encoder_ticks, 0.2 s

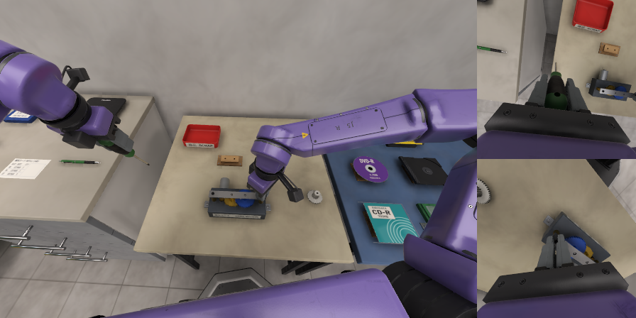R joints 130 41 56 131 88 80 -164, 355 -115 97, 0 0 -100, -62 78 1, 8. L joints 153 60 51 119 83 94 11, 460 235 254, 30 -7 -95, -20 -98 0, 35. Torso joints 666. Base. Head -8 52. Camera 125 -10 575, 61 -9 -79, -15 -99 0
3531,2513,2690,3541,3046,2960,183,8,3787,2732,2626,3406,2994,3118,2171,35,666,0,0,2048,1953,2640

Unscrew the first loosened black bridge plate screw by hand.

3530,2511,2693,3539,3045,2968,443,23,3788,2733,2626,3406,2994,3118,2171,25,666,0,0,2048,1953,2640
